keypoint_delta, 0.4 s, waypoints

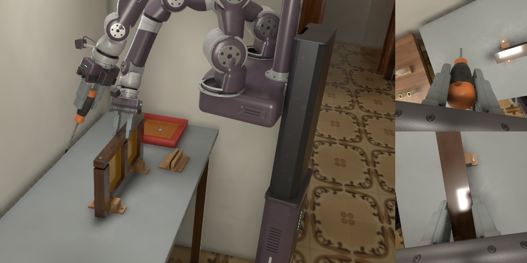R -198 717 1406, -9 91 -42, -98 0 21, 34. L -260 505 1156, -37 93 -7, 63 30 72, 33. Base. Camera 928, 3 44 90, 100 -8 0

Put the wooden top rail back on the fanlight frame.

R500508500467500507533500493 L500500500480489476522509524 B500500500
